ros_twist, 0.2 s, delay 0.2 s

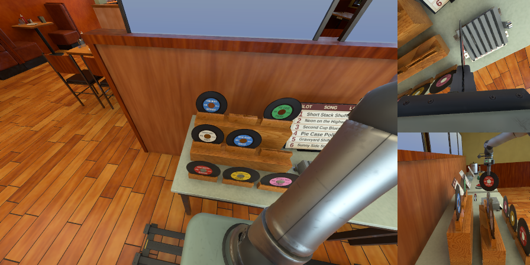R 423 -365 333, 0 0 -100, -42 -91 0, 1. Base. Camera 11 161 728, 66 10 -74, 15 -99 0

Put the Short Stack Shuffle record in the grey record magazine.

twist: {linear: {x: -0.027, y: -0.026, z: -0.113}, angular: {x: 0.01, y: 0.00, z: 0.67}}
gripper: {position: 0.000}
cmd_vel: {linear: {x: 0.000, y: 0.000}, angular: {z: 0.00}}
